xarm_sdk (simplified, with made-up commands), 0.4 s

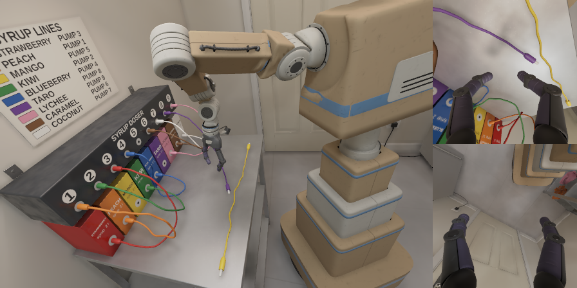R 271 -345 285, 0 0 -100, 0 100 0, 126, tips 0 -74 146, 0 74 147. L 128 541 97, -2 17 -98, -89 -45 -6, 45, tips 0 31 146, 0 -30 147. Base. Camera -477 569 609, 82 -8 -57, -25 -94 -22
right.set_servo_cartesian([271.4, -344.9, 285.0, -180.0, -0.1, 180.0])
right.set_gripper_position(850)
right.move_thumb(0.0, -74.4, 146.1)
right.move_index(0.0, 73.6, 146.7)
left.set_servo_cartesian([128.0, 541.1, 96.7, -176.3, 9.3, -62.7])
left.set_gripper_position(302)
left.move_thumb(0.0, 31.2, 145.7)
left.move_index(0.0, -30.2, 146.7)
base.move(0.0, 0.0, 0.0)

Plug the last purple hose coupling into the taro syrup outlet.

right.set_servo_cartesian([271.3, -345.0, 284.9, -180.0, 0.0, 179.9])
left.set_servo_cartesian([114.2, 535.1, 85.1, -177.1, 5.5, -52.0])
left.set_gripper_position(288)
left.move_thumb(0.0, 30.0, 145.6)
left.move_index(0.0, -29.2, 146.7)
